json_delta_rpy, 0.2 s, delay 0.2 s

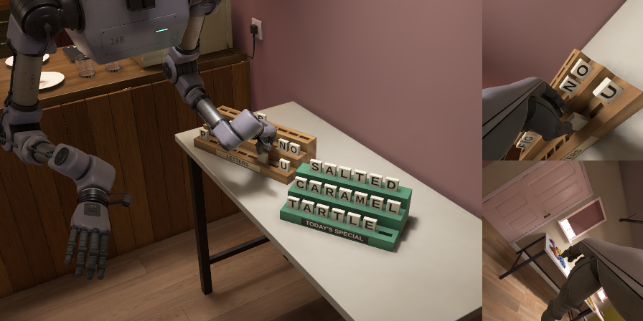R 422 -327 214, 38 -48 -79, 86 -13 49, 96, tips 15 -12 123, 26 105 124, 5 106 125, -16 106 122, -40 102 103. L 65 382 85, -37 9 -92, 25 -95 -19, 16, tips 15 -31 125, 22 -62 125, 5 -62 125, -11 -40 66, -27 -37 59. Base. Camera 1294 -520 965, -71 47 -52, 57 82 -4

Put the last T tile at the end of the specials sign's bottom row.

{"left": {"position": {"x": -0.7, "y": -0.1, "z": -10.4}, "rotation": {"roll": -0.2, "pitch": 0.1, "yaw": 0.0}}}
